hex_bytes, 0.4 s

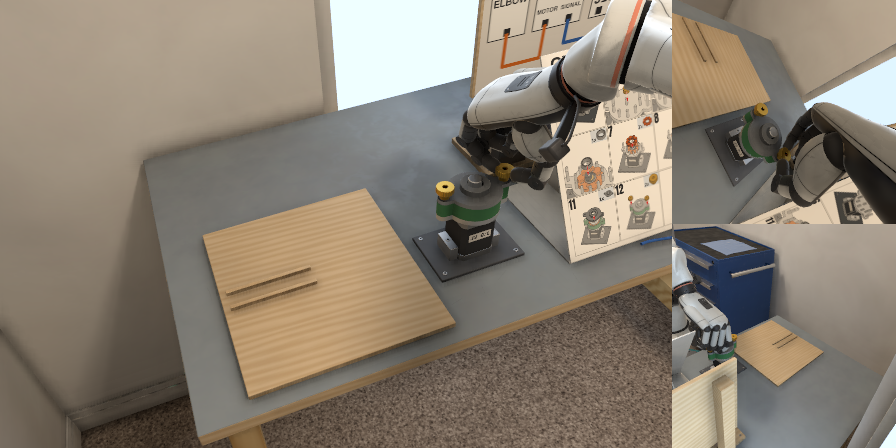R 211 515 651, 18 97 18, -70 0 71, 5, tips 24 47 153, 25 86 154, 9 61 99, -14 57 88, -30 57 79. Camera 635, -5 67 74, 100 7 0

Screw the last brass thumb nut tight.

8027E37F89167F1C2FFFF7F47A98387ED84E83F8017FE7C28038117BF7F780F7D2
